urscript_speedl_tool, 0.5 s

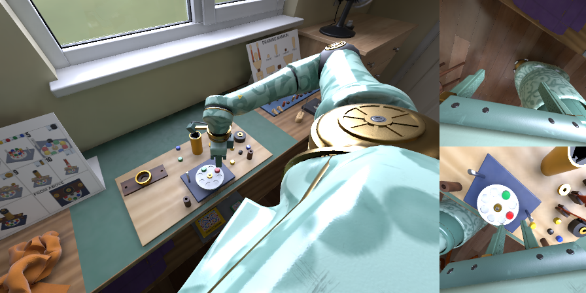R -3 492 362, 0 100 0, 2 0 100, 32. L -307 652 -216, 0 100 0, 61 0 79, 110. Base. Head -52 49. Camera 1325, 0 76 65, 100 0 0

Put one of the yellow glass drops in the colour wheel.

speedl(in_tool([-0.073, 0.074, 0.056, -0.01, -0.01, 0.42]), a=5) # right
rq_move(165) # right
speedl(in_tool([0.000, 0.000, 0.000, 0.00, 0.00, 0.00]), a=5) # left
rq_move(0) # left
set_base([0.000, 0.000, 0.000])
set_head([0.00, 0.00])
